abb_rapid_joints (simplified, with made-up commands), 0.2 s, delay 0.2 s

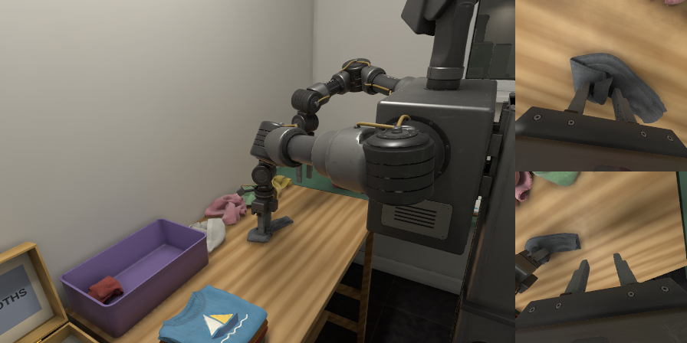R joints 102 38 -113 110 -72 4 -5, 493 -274 162, 0 1 -100, -25 -97 -1, 45. L joints 83 -23 -125 43 -66 17 -11, 546 -69 31, 0 5 -100, 13 -99 -5, 42. Torso joints 757. Base. Camera -29 792 662, 53 -76 -37, -83 -55 -4
T_ROB_R: MoveAbsJ [102.0,38.0,-112.7,110.1,-72.2,3.6,-4.5], v10, fine, tool0;
T_ROB_R: g_MoveTo 44.9;
T_ROB_L: MoveAbsJ [83.4,-23.2,-124.5,43.5,-65.6,16.9,-10.7], v10, fine, tool0;
T_ROB_L: g_MoveTo 41.5;
Set_torso [756.6];
Set_base [0.0,0.0,0.0];

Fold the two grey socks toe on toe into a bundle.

T_ROB_L: MoveAbsJ [83.4,-23.5,-124.6,43.0,-65.7,17.2,-10.8], v10, fine, tool0;
T_ROB_L: g_MoveTo 42.3;
Set_base [-0.1,0.0,0.0];
